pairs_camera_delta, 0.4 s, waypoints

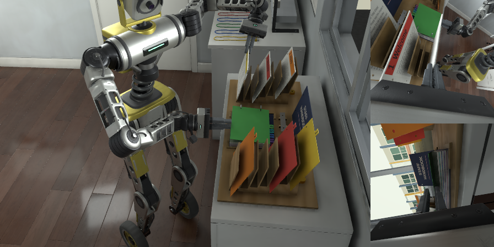R 166 2 1534, 100 3 -3, -1 83 56, 13. L 269 -312 1700, -25 97 -4, -97 -25 -2, 3. Base. Camera 1894, -5 -78 -62

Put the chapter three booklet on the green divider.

R: position x=-16 y=-35 z=-42 rotation rx=+0.0 ry=+4.2 rz=-3.7 grip=+17 | L: position x=+6 y=-21 z=-92 rotation rx=-0.2 ry=+0.0 rz=+0.1 grip=-3 | base forward=+0 left=+0 turn_left=+0.0
